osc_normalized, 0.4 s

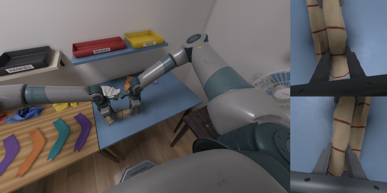R 523 -82 21, 1 23 -97, 100 -4 0, 31. L 529 39 23, -1 -14 -99, -100 5 0, 32. Base. Head -23 49. Camera 128 -30 646, 60 -25 -76, -38 -92 0

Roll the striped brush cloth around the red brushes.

[0.138, -0.009, 0.006, 0.000, 0.000, 0.000, 0.57, 0.141, -0.006, 0.005, -0.006, 0.000, 0.002, 0.55, 0.000, 0.000, 0.000, 0.000, 0.000]
